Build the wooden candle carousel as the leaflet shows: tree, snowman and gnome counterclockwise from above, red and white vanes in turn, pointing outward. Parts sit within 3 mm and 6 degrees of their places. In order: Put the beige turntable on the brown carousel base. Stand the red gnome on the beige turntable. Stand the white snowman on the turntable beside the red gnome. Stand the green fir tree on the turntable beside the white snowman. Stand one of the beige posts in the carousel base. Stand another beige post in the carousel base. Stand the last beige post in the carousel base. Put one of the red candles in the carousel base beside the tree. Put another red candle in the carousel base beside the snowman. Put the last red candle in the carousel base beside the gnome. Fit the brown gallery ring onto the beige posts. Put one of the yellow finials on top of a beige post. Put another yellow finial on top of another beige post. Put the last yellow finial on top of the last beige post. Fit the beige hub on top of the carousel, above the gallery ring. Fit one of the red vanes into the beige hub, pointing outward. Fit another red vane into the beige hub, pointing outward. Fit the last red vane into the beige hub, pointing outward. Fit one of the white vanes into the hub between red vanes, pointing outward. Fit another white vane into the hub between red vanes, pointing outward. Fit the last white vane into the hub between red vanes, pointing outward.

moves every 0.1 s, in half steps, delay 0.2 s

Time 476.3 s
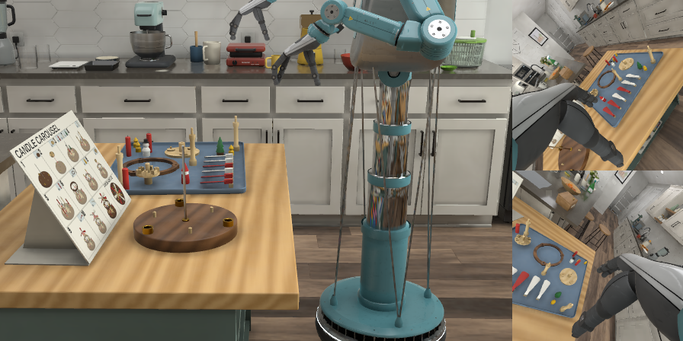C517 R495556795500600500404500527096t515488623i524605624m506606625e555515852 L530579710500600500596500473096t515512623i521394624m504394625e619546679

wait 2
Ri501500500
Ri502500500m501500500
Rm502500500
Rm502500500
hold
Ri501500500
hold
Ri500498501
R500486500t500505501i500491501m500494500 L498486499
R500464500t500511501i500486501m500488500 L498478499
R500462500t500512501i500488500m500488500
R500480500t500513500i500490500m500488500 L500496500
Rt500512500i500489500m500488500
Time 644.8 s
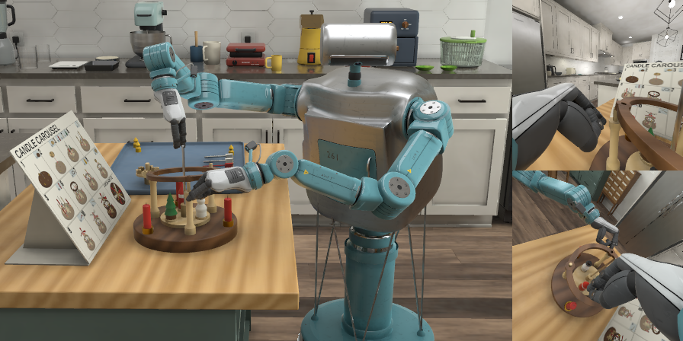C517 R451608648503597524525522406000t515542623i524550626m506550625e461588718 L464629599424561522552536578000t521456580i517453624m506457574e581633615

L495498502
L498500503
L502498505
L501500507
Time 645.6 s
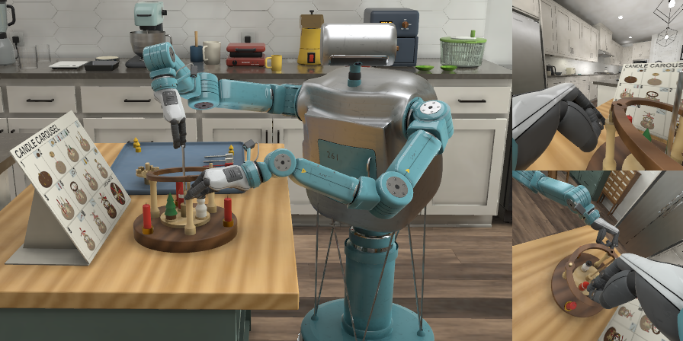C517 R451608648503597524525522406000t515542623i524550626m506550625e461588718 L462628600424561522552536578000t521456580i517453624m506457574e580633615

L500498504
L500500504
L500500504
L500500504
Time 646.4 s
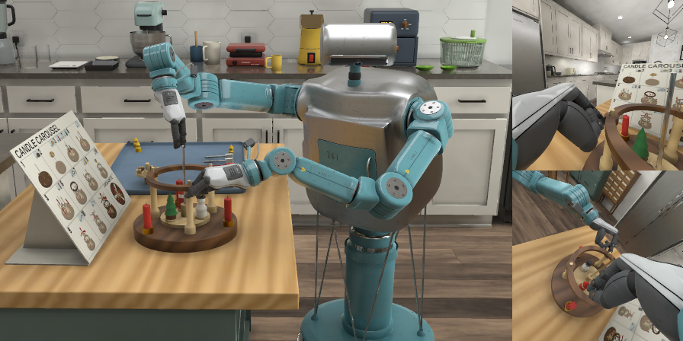C517 R451608648503597524525522406000t515542623i524550626m506550625e461588718 L462628602424561522552535578000t521456580i517453624m506457574e580633616

R494492519500502500500t499498500i500501500m500502500 L499502497
R485484542498508499500t499489501i501509501m500511501 L500502496
R474490570497516501500t499482501i501518500m500518501 L499502493
R465500595497524501500t500482501i501519501m500519500 L500500491
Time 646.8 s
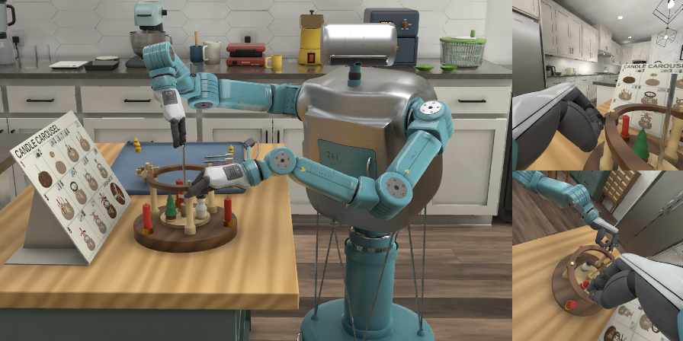C517 R450607650504597524524522406000t514541623i523550625m506551625e459588722 L462628601424561522552535578000t521456580i517453624m506457574e580633616

R460510613497532501500i500514500m500512500 L500500491
R459514622497538501500i500507499e481524632 L500502488
R457518625497544501500t501499501m500501500e494520637 L500502484
R456520627496546500500e509520636 L502498480
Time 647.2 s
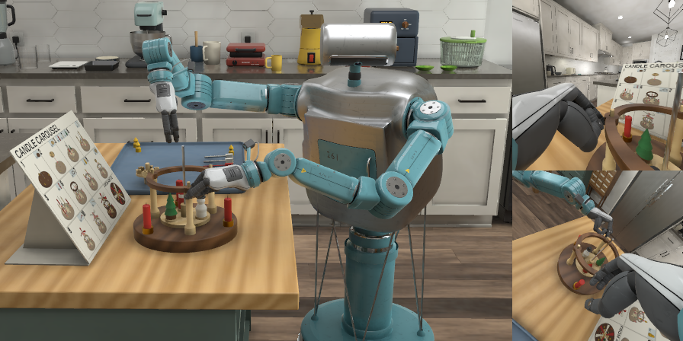C517 R444607668506598521508520402031t514523624i524568627m506570626e454592739 L462628600424561523552535578000t521456580i517453624m506457574e580633615

R456522627496548500500m501499499e520518628 L509488475
R456520627496550503500t501501500e531510621 L518474469
R457520625498552503500e544508618 L534462460499502497500
R457520625498554503500 L552448456498502495500
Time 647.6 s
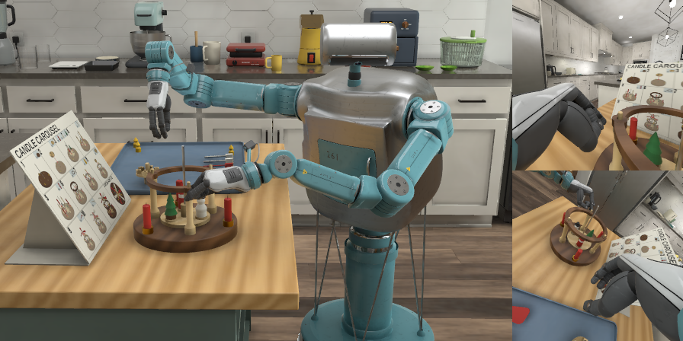C517 R435611695511598514475517405034t514522625i524570626m506571626e455597768 L463627596424561522552536578000t521456580i517453624m506457574e581631614

R459520626498556503500 L578440468494504490500
R457520625497556505500 L596438485492506486500
R457520625499556506500 L606440502491508483500
R459520626499556506500 L611444514489510482500e581460463
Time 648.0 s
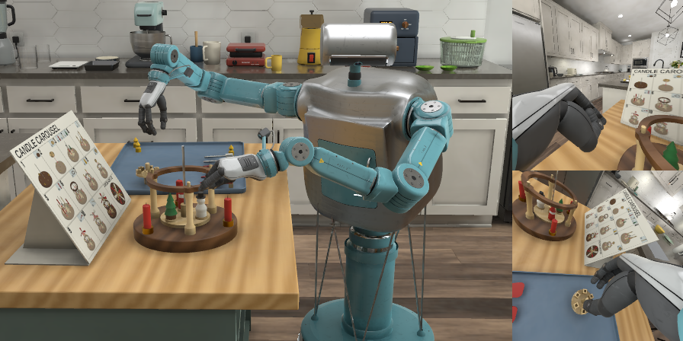C517 R424617725513599506435513425033t515523625i524570626m507571625e469597797 L477615587428566522555535576000t521456580i517453624m506457574e593624604

R459520626499558506500e560498557 L612446517487510482500
R459522626502558505500e552496543 L612446517487510479500
R458522623502556505500e547498535 L612446517485510478500
R458522623502554505500 L612446517483512477500
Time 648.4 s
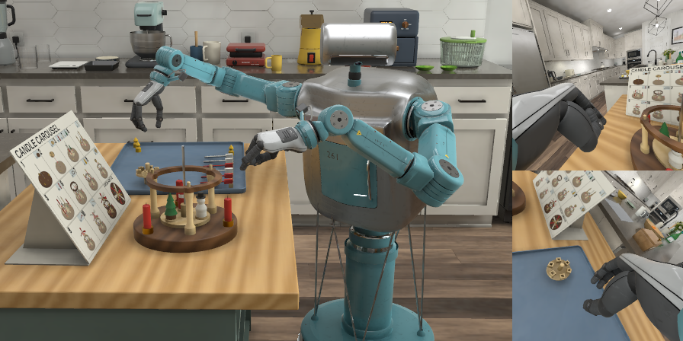C517 R415621751510600499409509459033t515523625i524570626m507571625e482596810 L501604590438576520563534569000t521456580i517453624m506457574e610615598

R458520623502552505500 L614442518482512479500
R457522625503552506500 L613444520482512479500
R458522623504550505500 L612446517482510479500
R458520623504548505500 L612446517481510480500
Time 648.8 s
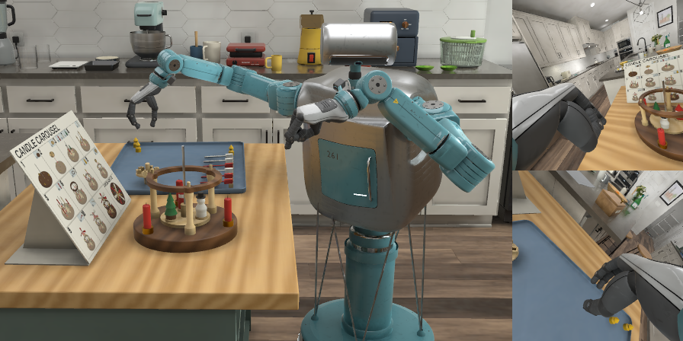C517 R405626778506600497400506498033t515523625i524570626m507571625e489594815 L526592594452586513573532560000t521456580i517453624m506457574e624605596

R459520622504544505500 L612446517480510482500
R460522617504540505500e483506490 L611446519482510483500
R461522607505534503500 L611446519484510484500
R466522593503528502500 L608450517483510486500
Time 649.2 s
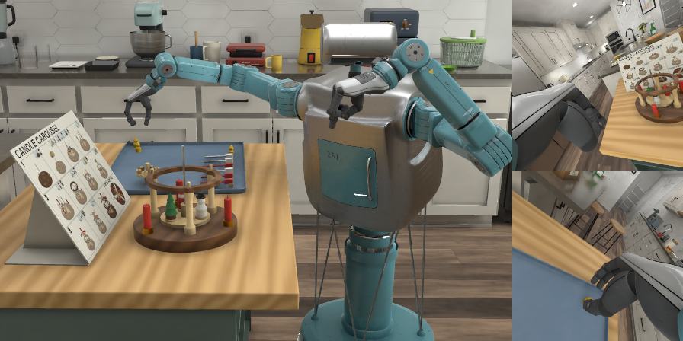C517 R397629801503600497404503528033t515523625i524570626m507571625e489593815 L547583597463593505580530552000t521456580i517453624m506457574e634599597

R472524574503520502500 L597454515486508488500
R480528553503514502500 L586460514490506490500
R487532527502508501500 L570466510491504492500e537476516
R494530506 L558472507491504495500e536476518
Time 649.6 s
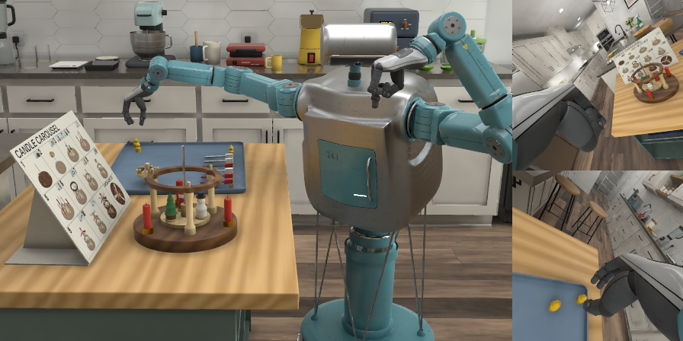C517 R389635823501600499413501549033t515523625i524570626m507571625e482595810 L572571601473596495587527542000t521456580i517453624m506457574e645591601

R500518500 L544478507e525484512
L530486503497502496500e512492507
L515494502499500497500e504496505
hold
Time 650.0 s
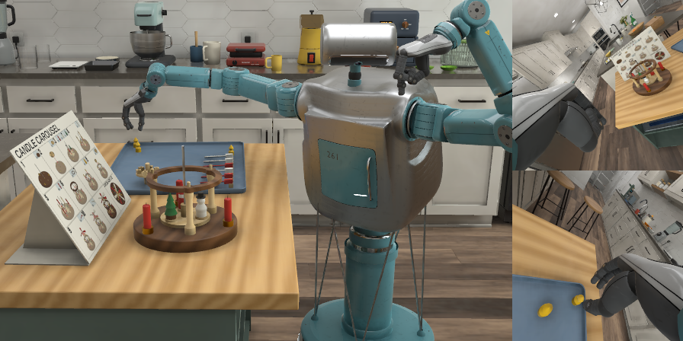C517 R388640825500600499414501551033t515523625i524570626m507571625e482596810 L584566603475596490588526539000t521456580i517453624m506457574e651588604

hold
hold
R498516499
R499534497502500501500
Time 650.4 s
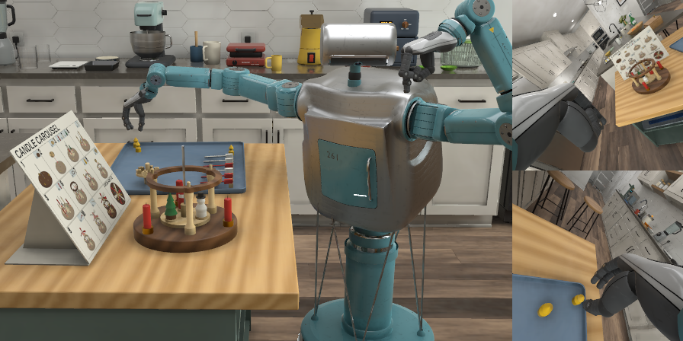C517 R388640825500600499414500551033t515523625i524570626m507571625e482596810 L585565603476597490589526539000t521456580i517453624m506457574e651588604

R499544497
R500544500
R500536500
R500524500
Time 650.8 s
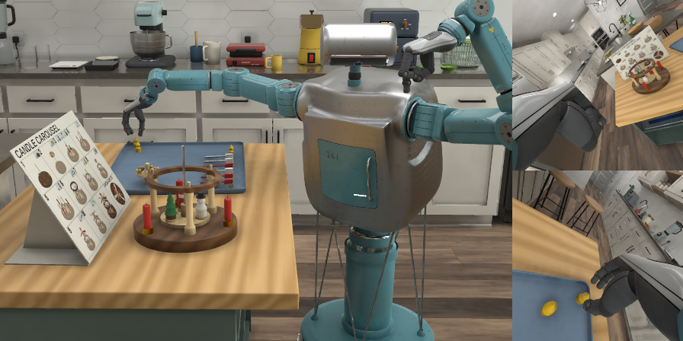C517 R388647825500600500414500551033t515523625i524570626m507571625e482597810 L585565603476597490589526539000t521456580i517453624m506457574e651587604

R500512500
hold
hold
hold
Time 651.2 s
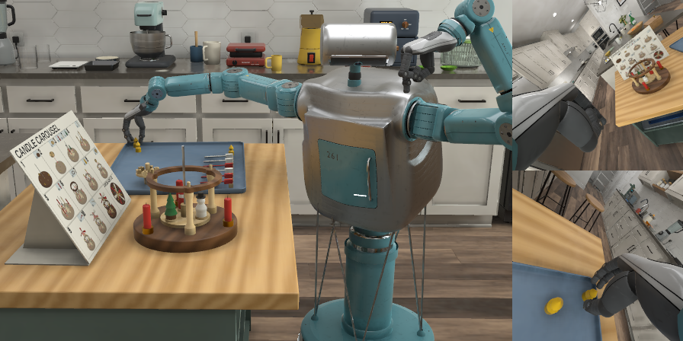C517 R388651825500600500414500551033t515523625i524570626m507571625e482597810 L585565603476597490589526539000t521456580i517453624m506457574e651587604

Rt500506500i500494500m500495500
hold
Rt500505500i500494500m500495500
Rt500505500i500494500m500495500
Rt500504500i500494500m500495500
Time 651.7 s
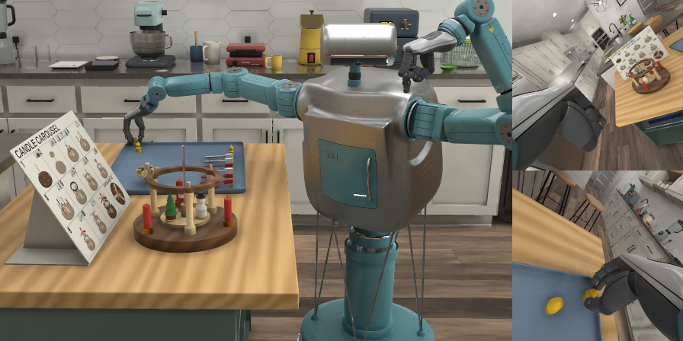C517 R388651825500600500414500551022t515528625i524564626m507566625e482597810 L585566603476597490589526539000t521456580i517453624m506457574e651587604

Rt500505500i500494500m500495500
Rt500505500i499493500m500495500
Rt500505500i499493500m500495500
Rt500500499i500493499m499500500
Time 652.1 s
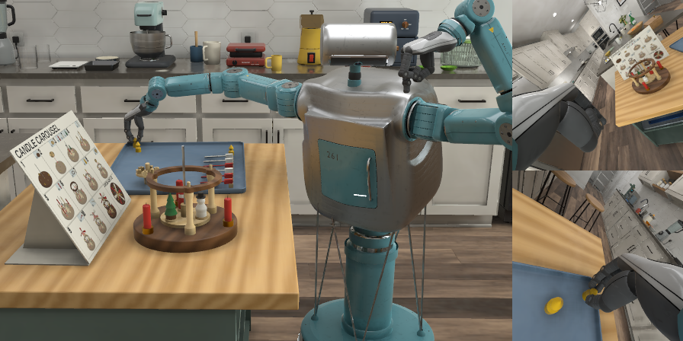C517 R388651825500600500414500551011t515533625i524557626m507560625e482597810 L585565603476597490589526539000t521456580i517453624m506457574e651587604

Rt500505498i500497498m500499499
Rt501510497i499497498m500497498
hold
R500486500t500505498
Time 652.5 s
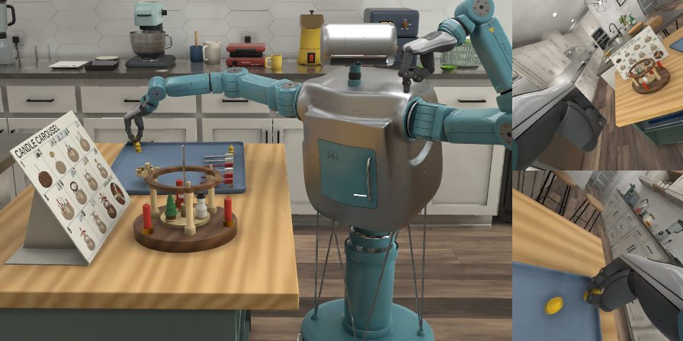C517 R388651825500600500414500551005t515535624i524552625m506559625e482597810 L585565603476597490589526539000t521456580i517453624m506457574e651587604

R500462500t500505498i499497499m499495498
R502434497500498500500
R503412486t500507499m500495498
R509410459500494500500t500507498e507494504
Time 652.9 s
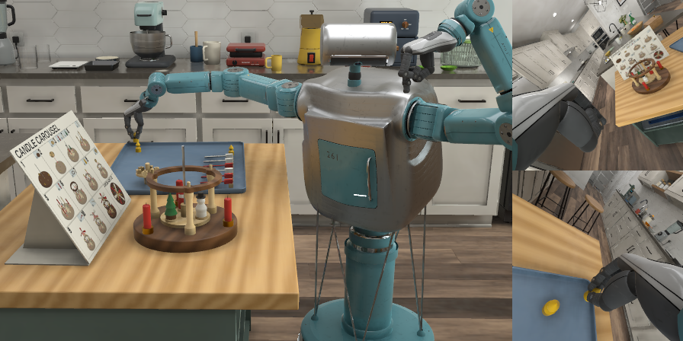C517 R388644825500600500414500551004t516537623i523552625m506559625e483596811 L585566603476597490589526539000t521456580i517453624m506457574e651587604

R519420421500486500500t500508498m500495498
R526436393500482500500t500509497i499496498m500494497
R529450379501480498500t501510496m499493497
R527460373501480498500
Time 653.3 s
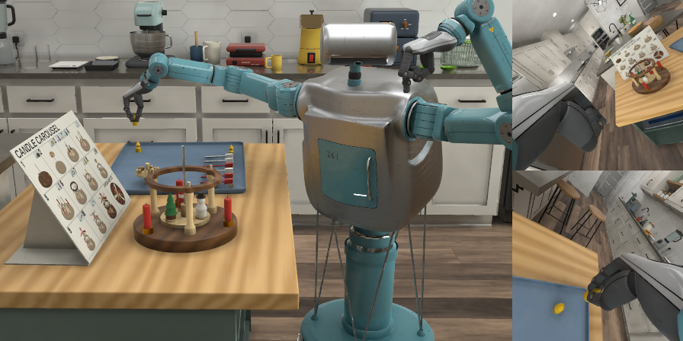C517 R392626810499600500410499544004t515537624i523552625m506559625e485594812 L585565603476597490589526539000t521456580i517453624m506457574e651587604

R529466370498478499500t501511497m499492497
R529470370498476499500
R531472371499474497500
R530472368499472497500
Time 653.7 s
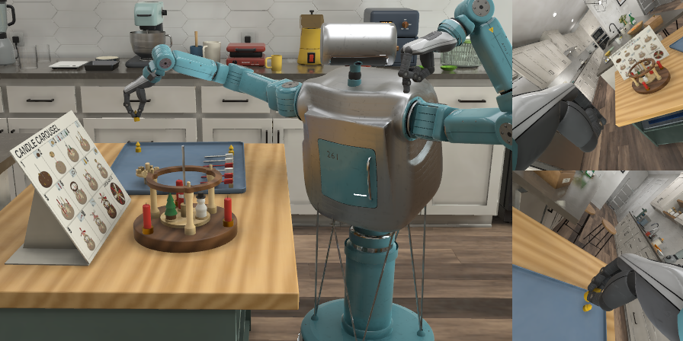C517 R398619787499600501405499531002t515538624i523551624m506559625e484593812 L585566603476597490589526539000t521456580i517453624m506457574e651587604

R529470370498472499500
R529470370498472499500
R531470371498472499500
R530470372498472499500
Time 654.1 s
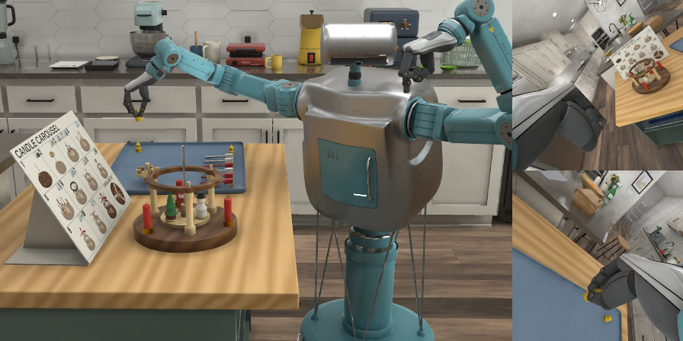C517 R405612756499600500400499509002t516538624i523551624m505559626e474595803 L585565603476597490589526539000t521456580i517453624m506457574e651587604

R530470372501472498500t500510496i499497499m500492496
R530470372501470498500
R530470372500470500500e449500407
R530468372498470499500e459492406
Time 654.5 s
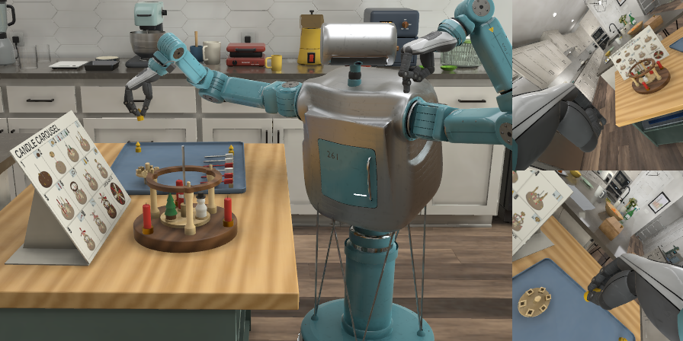C517 R412605728500600501401500488002t516538624i523551624m505559625e462598786 L585566603476597490589526539000t521456580i517453624m506457574e651587604

R530468372500472500500t499505498i500499500m500493497e464488400
R530470372500472500500
R530470372500472500500t499506498e482478398
R530470372498472499500e492466408
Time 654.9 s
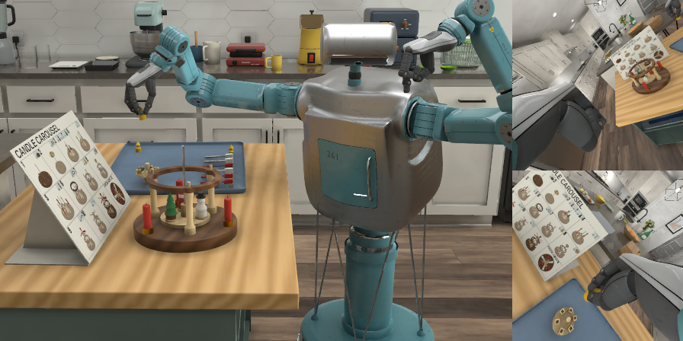C517 R418599705500600501405500469003t515537624i523551625m505559625e455596770 L585565603476597490589526539000t521456580i517453624m506457574e651587604

R529468374497474501500
R529470374499476502500t499508498
R530472372500476500500t499510497i500498499m500492496
R530472372499476502500t499511497
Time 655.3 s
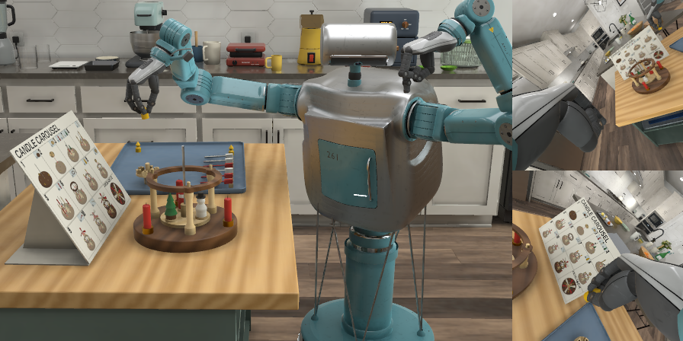C517 R425593677500600500413500451003t515537624i523551625m505558625e453590749 L585565603476597490589526539000t521456580i517453624m506457574e651588604

R531476371497478501500
R530490372497480501500
R529508374499482502500m500491496
R522538400499486502500
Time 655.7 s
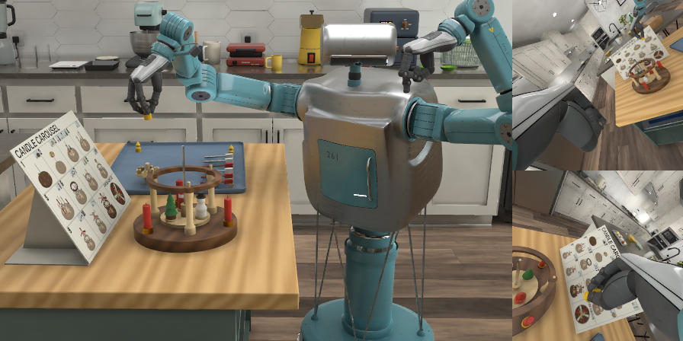C517 R432587650500600500422501437002t515538624i524551624m506559625e459583725 L585565603476597490589526539000t521456580i517453624m506457574e651587604

R513570441499492502500e505528475
R502586476497496501500
R498580495
R499562497
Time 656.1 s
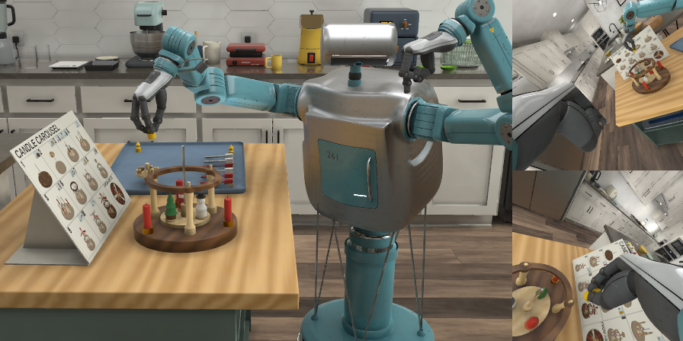C517 R437600632499600501428500430002t515538624i524551624m506559625e465586712 L585566603476597490589526539000t521456580i517453624m506457574e651587604

R500546500
R499528502
R499512502
hold
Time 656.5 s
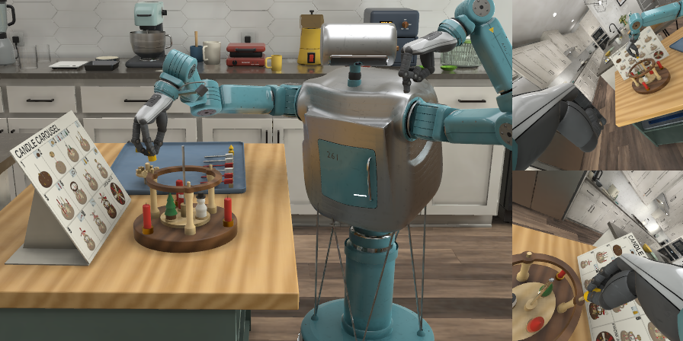C517 R437610632499600500428499430002t515538624i524551624m506559625e462593714 L585565603476597490589526539000t521456580i517453624m506457574e651587604

hold
hold
R500502500499500502500i499500500m500490495
R503502499498500508500
R503502499495500513500
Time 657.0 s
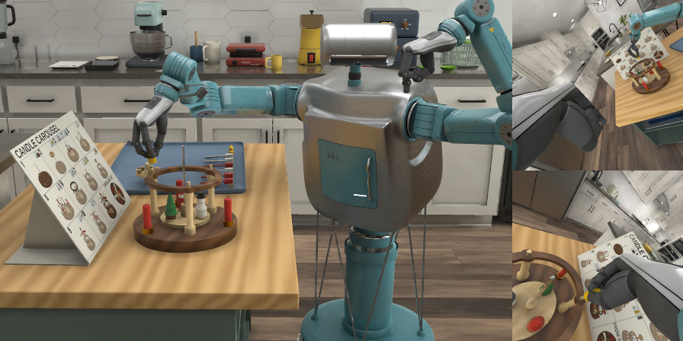C517 R437610632499600500428499430002t515538624i524551624m506559625e462594715 L585565603476597490589526539000t521456580i517453624m506457574e651587604

R504502500495500513500
R503502502493500512500
R504502500493500512500
R503506499497500510500
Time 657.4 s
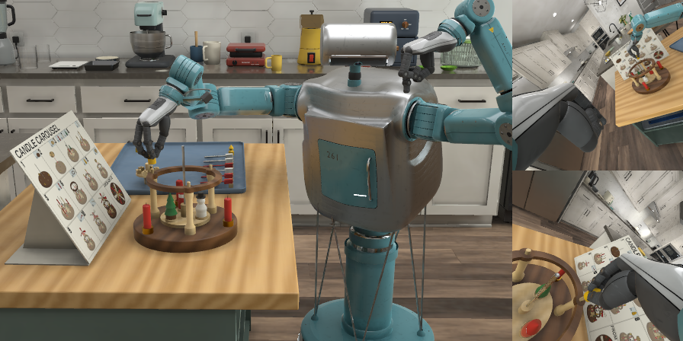C517 R437611632490599495429489430002t515538624i523551624m506559625e460596717 L585565603476597490589526539000t521456580i517453624m506457574e651587604

R501508498499500506500
R500512500
R499512502
R500512500
